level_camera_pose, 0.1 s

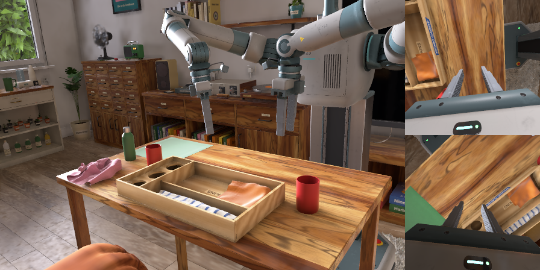R 5 311 1133, 10 99 -9, 3 -9 -100, 54. L 245 301 1038, -5 100 4, 64 0 77, 54. Base. Camera 460, -2 28 96, 100 6 0
R501578533510599491503491400054 L561575509495600504564500577054 B500500500

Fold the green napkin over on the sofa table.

R501580540508600494486495401054 L555578515496600504564500577054
